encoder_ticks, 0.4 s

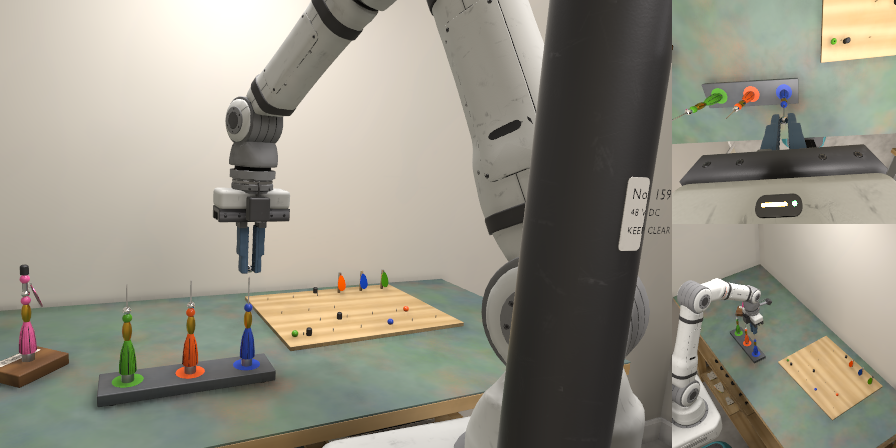R joints -25 18 111 0 51 21, 486 201 190, 1 0 -100, 9 -100 0, 10. Torso joints 496. Base. Camera -245 342 376, 92 -36 -15, -35 -93 6
1759,2249,3313,2044,2623,2283,10,496,0,0,2048

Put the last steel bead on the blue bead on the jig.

1757,2259,3326,2039,2597,2289,0,496,0,0,2048
